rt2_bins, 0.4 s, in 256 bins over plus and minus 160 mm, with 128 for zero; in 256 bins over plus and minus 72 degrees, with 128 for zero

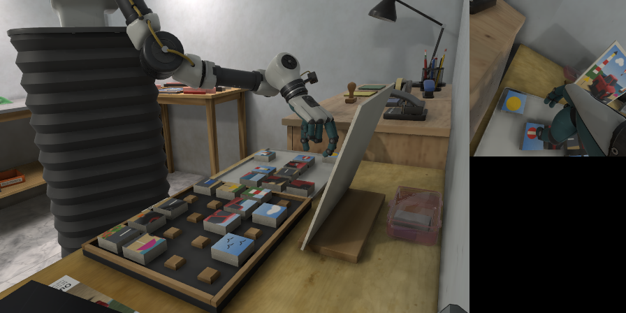R 438 -468 54, -1 0 -100, 20 -98 0, 51, tips 15 14 124, 23 80 126, 6 79 125, -10 40 66, -21 39 60. Base. Camera -110 -1094 292, 43 86 -29, 89 -46 -5

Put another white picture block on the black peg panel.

0 172 136 123 128 128 153 120 128 128 128 128 128 128 128 128 128 128 128 128 128 128 128 128 128 128
